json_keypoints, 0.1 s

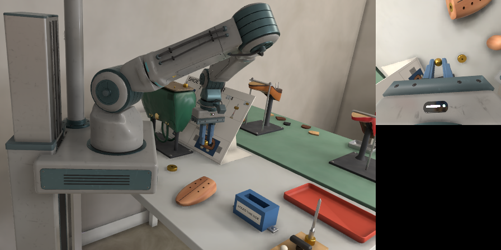R 361 195 125, 0 0 -100, -94 -33 0, 19. Base. Camera 104 -886 555, 16 93 -32, 99 -14 9
{"arm": {"points": [360.4, 195.4, 244.6, 379.2, 201.9, 124.7, 342.6, 189.0, 124.5]}, "base": [0.0, 0.0, 0.000]}

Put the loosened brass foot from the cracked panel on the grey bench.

{"arm": {"points": [371.3, 175.9, 189.5, 381.9, 175.2, 69.5, 361.4, 176.3, 69.5]}, "base": [0.0, 0.1, 0.000]}
